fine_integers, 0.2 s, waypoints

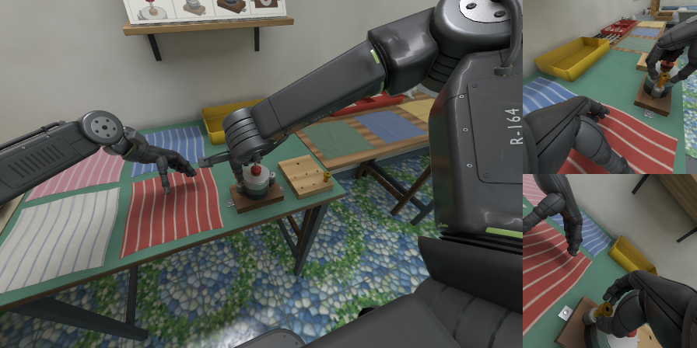R 485 -95 109, -1 -1 -100, 100 -7 -1, 24, tips 13 21 104, 20 58 106, 5 57 105, -8 33 56, -18 33 49. L 536 51 84, -52 -23 -83, -72 63 28, 81, tips 13 10 103, 18 -89 104, 3 -90 105, -11 -90 102, -24 -88 86. Base. Head -20 45. Camera 131 -28 466, 66 -24 -71, -34 -94 0
48533,-9469,10941,-22929,-21427,204,2428,1257,2067,10410,1964,5767,10574,543,5743,10519,-843,3346,5551,-1803,3306,4894,53637,5076,8418,11369,-22736,-363,8060,1262,1035,10330,1773,-8905,10425,337,-8955,10524,-1054,-9011,10210,-2367,-8788,8574,0,0,0,-3498,7844

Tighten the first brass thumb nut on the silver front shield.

48537,-9570,10983,-16725,-26584,72,2428,1253,2063,10406,1972,5827,10575,545,5820,10521,-848,3346,5554,-1733,3309,4952,53624,5086,8443,11368,-22738,-371,8060,1262,1035,10330,1773,-8905,10425,337,-8955,10525,-1055,-9011,10210,-2368,-8788,8574,2,9,0,-3488,7830
